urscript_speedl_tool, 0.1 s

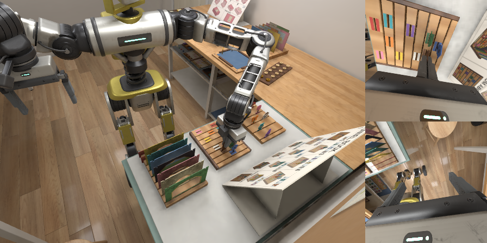R -352 360 392, 0 100 0, -92 0 -38, 110. L 184 626 463, 0 100 0, 50 0 -87, 1. Base. Camera 700, 1 73 68, 100 -2 0

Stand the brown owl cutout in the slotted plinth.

speedl(in_tool([0.000, 0.000, 0.000, 0.00, 0.00, 0.00]), a=5) # right
rq_move(0) # right
speedl(in_tool([-0.004, -0.003, 0.012, 0.00, 0.00, 0.00]), a=5) # left
rq_move(255) # left
set_base([0.000, 0.000, 0.00])
